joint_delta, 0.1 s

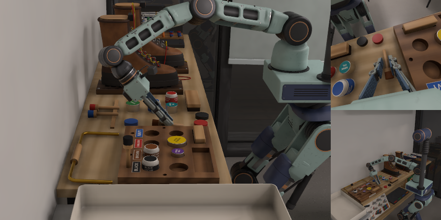R joints -10 72 26 47 -8 100 29, 485 237 29, -64 1 -77, 2 100 0, 22. Torso joints 330. Base. Camera 536 1825 687, -3 -93 -37, -100 3 1

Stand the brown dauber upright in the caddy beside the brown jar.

R500502499499499498499500 B500500500
